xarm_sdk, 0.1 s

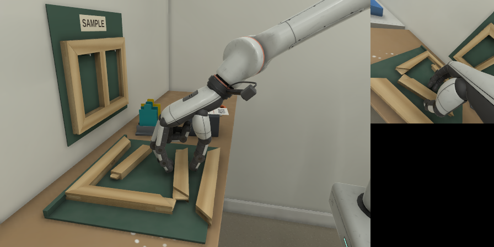R 577 118 837, 3 1 -100, 95 31 3, 38, tips 22 36 177, 34 96 178, 9 96 178, -14 57 94, -30 55 85. Base. Camera 399 649 1148, 29 -89 -35, -95 -31 2
arm.set_servo_cartesian([577.3, 118.3, 837.2, 178.3, -0.3, 108.1])
arm.set_gripper_position(239)
arm.move_thumb(21.5, 36.3, 176.9)
arm.move_index(33.9, 95.9, 178.1)
arm.move_middle(9.3, 96.1, 178.1)
arm.move_ring(-14.1, 57.0, 93.7)
arm.move_little(-29.9, 55.1, 84.9)
base.move(0.0, 0.0, 0.0)

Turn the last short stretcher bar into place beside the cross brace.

arm.set_servo_cartesian([576.9, 117.7, 831.5, 178.3, -0.3, 108.1])
arm.set_gripper_position(241)
arm.move_thumb(21.4, 36.4, 176.9)
arm.move_index(33.9, 96.4, 178.1)
arm.move_middle(9.4, 96.0, 178.1)
arm.move_ring(-14.2, 57.1, 93.6)
arm.move_little(-29.4, 55.1, 85.2)
